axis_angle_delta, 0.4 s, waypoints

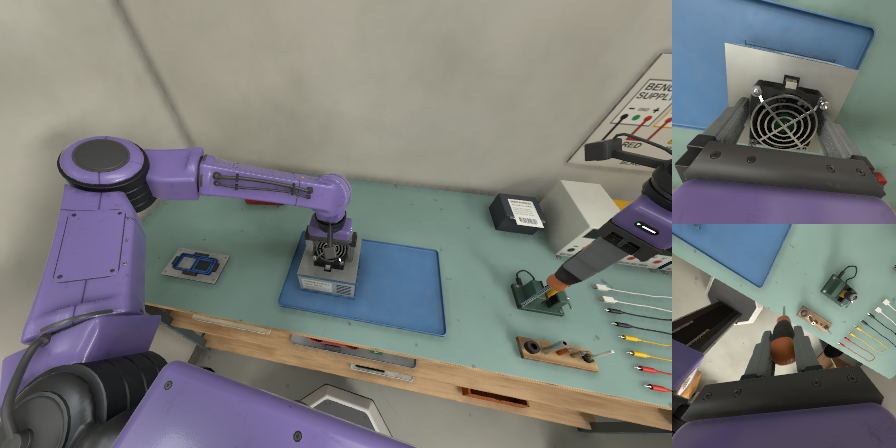R 399 -276 341, 0 0 -100, 74 -67 0, 29. L 461 131 104, 0 0 -100, -10 100 0, 94. Base. Head 16 50. Camera 124 21 642, 62 18 -77, 28 -96 0

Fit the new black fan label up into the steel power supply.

right position: 0.0 0.0 0.0; gripper: 1.9
left position: -0.1 0.1 1.4; rotation: 0.94 -0.18 0.30 0.1
base: 0.0 0.0 0.0
